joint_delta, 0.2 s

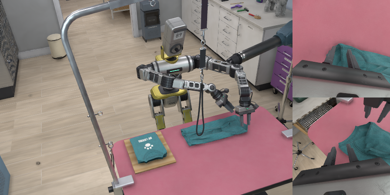R joints 102 -18 -110 69 -112 35 54, 472 286 963, 47 60 -65, 81 -58 5, 33. L joints 93 37 -88 59 85 -77 -153, 637 291 967, 31 -4 -95, 7 -100 6, 36. Torso joints 376. Base. Camera 1882 -550 2189, -81 15 -57, 23 97 -8

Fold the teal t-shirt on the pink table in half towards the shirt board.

R500500500499500499499500 B500500500
